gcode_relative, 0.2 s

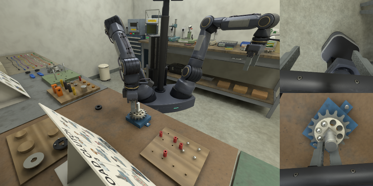R 353 -260 65, 0 1 -100, 99 -10 0, 11. L 272 420 221, 0 0 -100, 48 -88 0, 110. Base. Camera 893 -303 464, -86 13 -49, 15 99 -1

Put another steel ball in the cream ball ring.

T1 G91 G1 X0.0 Y0.0 Z0.0 A0.0 B0.0 C0.0 S25.8
